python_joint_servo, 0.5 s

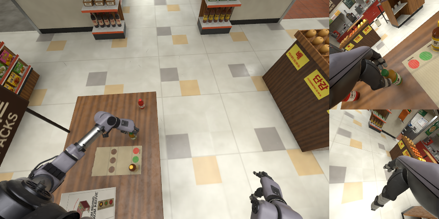R joints -12 20 113 14 -63 8, 423 -355 199, 0 0 -100, 100 0 0, 96, tips 15 -12 123, 26 105 124, 5 106 125, -16 106 122, -40 102 103. L joints -12 33 96 67 -65 -67, 351 361 108, 0 0 -100, -49 87 0, 36, tips 15 -21 124, 23 -72 126, 5 -72 125, -11 -40 66, -27 -38 59. Torso joints 686. Base. Head 30 62. Camera 216 32 960, 41 23 -88, 50 -87 0
right.servo_j([-0.205, 0.342, 1.965, 0.250, -1.097, 0.145])
right.gripper.move(0.096)
right.move_thumb(0.015, -0.012, 0.123)
right.move_index(0.026, 0.105, 0.124)
right.move_middle(0.005, 0.106, 0.125)
right.move_ring(-0.016, 0.106, 0.122)
right.move_little(-0.040, 0.102, 0.103)
left.servo_j([-0.209, 0.576, 1.677, 1.164, -1.139, -1.170])
left.gripper.move(0.036)
left.move_thumb(0.015, -0.021, 0.124)
left.move_index(0.023, -0.072, 0.126)
left.move_middle(0.005, -0.072, 0.125)
left.move_ring(-0.011, -0.040, 0.066)
left.move_little(-0.027, -0.038, 0.059)
torso.move(0.686)
base.move(0.000, 0.000, 0.000)
head.move(0.522, 1.081)

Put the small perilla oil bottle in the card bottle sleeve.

right.servo_j([-0.205, 0.343, 1.965, 0.252, -1.097, 0.145])
left.servo_j([-0.211, 0.576, 1.679, 1.162, -1.138, -1.169])
left.gripper.move(0.025)
left.move_thumb(0.015, -0.026, 0.124)
left.move_index(0.022, -0.066, 0.126)
left.move_middle(0.005, -0.067, 0.125)
